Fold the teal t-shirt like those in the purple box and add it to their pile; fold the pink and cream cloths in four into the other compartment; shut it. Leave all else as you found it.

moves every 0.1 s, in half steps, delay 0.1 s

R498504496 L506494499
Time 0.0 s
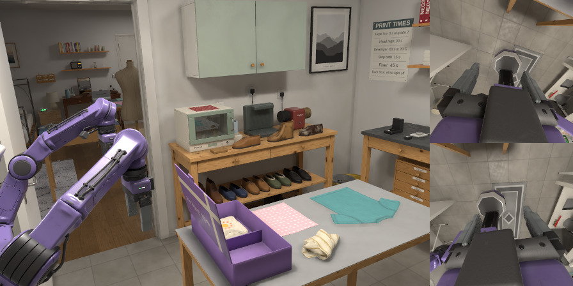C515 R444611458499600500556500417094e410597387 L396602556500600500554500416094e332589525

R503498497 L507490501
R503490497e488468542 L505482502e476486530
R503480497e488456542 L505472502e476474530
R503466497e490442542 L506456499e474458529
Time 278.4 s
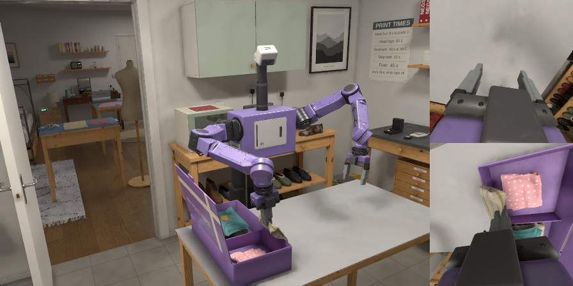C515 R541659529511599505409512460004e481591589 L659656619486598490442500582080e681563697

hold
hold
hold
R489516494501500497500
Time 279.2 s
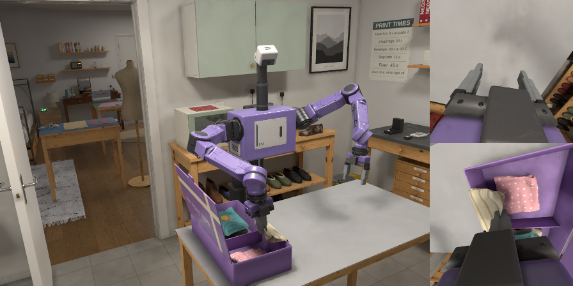C515 R537665527514599506409515460004e479594589 L659657619486598490442500582080e681563697

R469544485e495526502
R475542487e500524500
R476540486
R477538488
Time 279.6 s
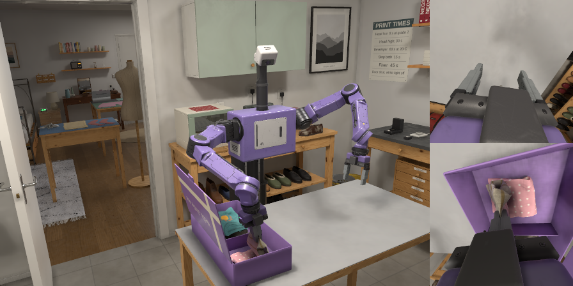C515 R532672525516598508410518460004e479598589 L659657619486598490442500582080e681564698

R477536488
R478534490
R478532490498500501500
R480530489499502503500
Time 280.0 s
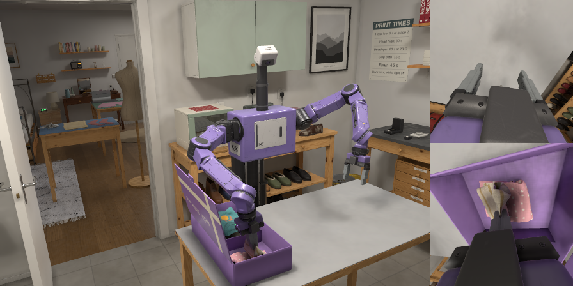C515 R528678523516598508410518460004e480600589 L659656619486598490442500582080e681564698

R481530491497500503500
R481528491
R481528491497500503500
R481526491
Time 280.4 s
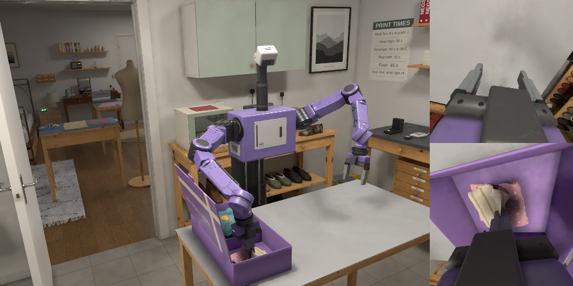C515 R525682522514599506410516460004e481602589 L659657619486598490442500582080e681564698

R483522492499500503500
R489514494
R494508496
hold
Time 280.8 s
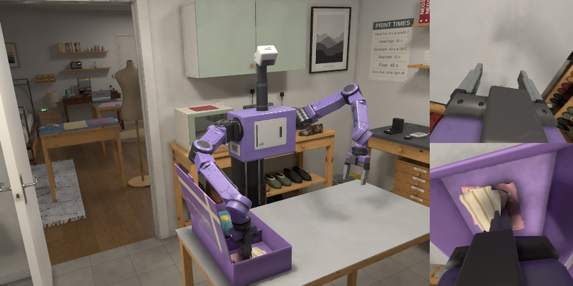C515 R523686520513599506409514460004e482603588 L659657619486598490442500582080e681564698

hold
hold
R495500498499500503500
R492500497498500505510
R489498494495500509500
